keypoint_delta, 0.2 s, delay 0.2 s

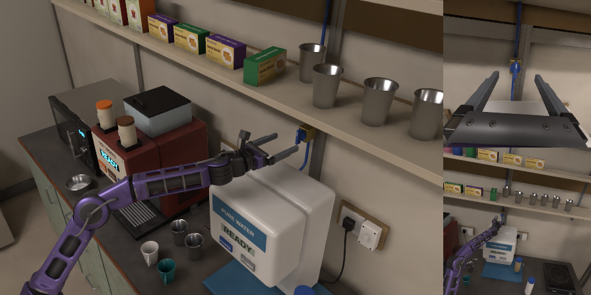R 184 639 977, 81 0 59, 59 -1 -81, 80. Camera 2066, -1 56 83, 100 1 0

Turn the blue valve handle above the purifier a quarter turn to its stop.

R531513521527486459463487551
